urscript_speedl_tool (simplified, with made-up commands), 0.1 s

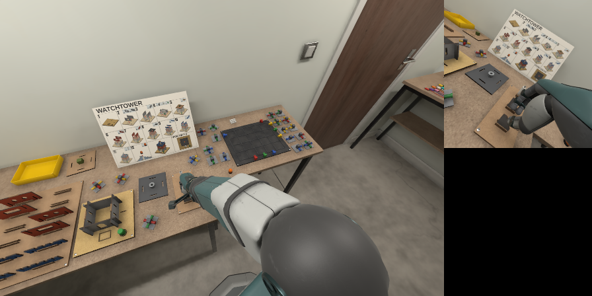R -145 650 309, -18 98 -7, -35 0 94, 13, tips 15 33 124, 24 61 126, 7 61 126. Base. Head 52 50. Camera 732, 0 77 64, 100 0 0

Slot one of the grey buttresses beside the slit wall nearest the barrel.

speedl(in_tool([-0.008, 0.001, 0.045, -0.02, 0.04, 0.04]), a=5)
rq_move(220)
set_thumb([0.000, 0.000, 0.000])
set_index([0.000, 0.000, 0.000])
set_middle([0.000, 0.000, 0.000])
set_base([0.000, 0.000, 0.00])
set_head([0.00, 0.00])
